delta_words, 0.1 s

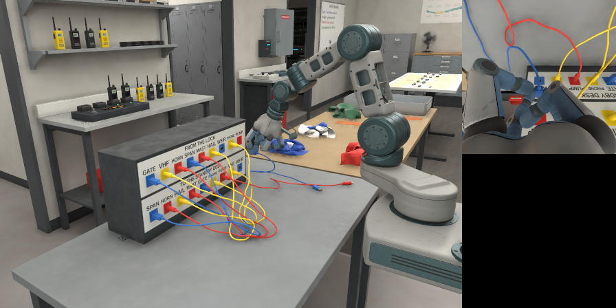R 90 419 1288, -35 91 24, -93 -29 -23, 26, tips 0 -25 127, -23 0 98, 0 20 157, -20 0 157. Base. Camera 571, -1 31 95, 100 2 0

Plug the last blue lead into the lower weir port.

R left 4 down 36 away 2 tipaway 0 close 15t500500500i500500500m500479488r521500488 B500500500
